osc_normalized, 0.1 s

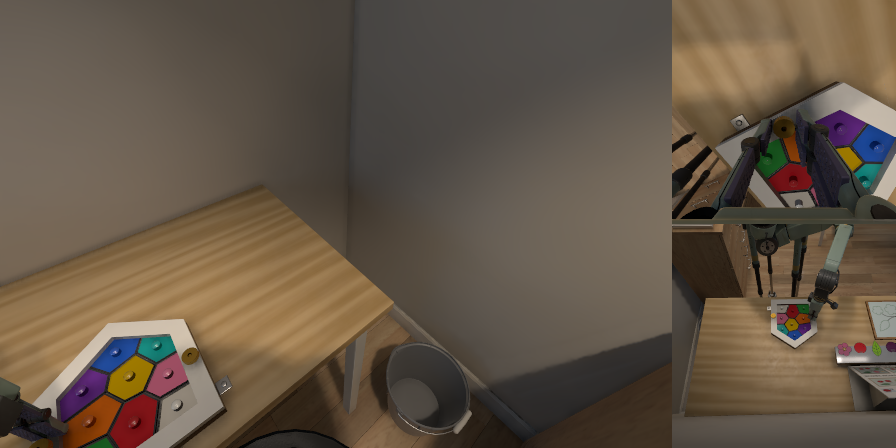R 463 322 47, 0 0 -100, 98 -18 0, 30. Base. Camera 234 -31 531, 70 -27 -66, -36 -93 0

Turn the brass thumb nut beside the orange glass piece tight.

[0.000, 0.000, 0.000, 0.000, 0.002, 0.348, 0.49, 0.000, 0.000, 0.000]
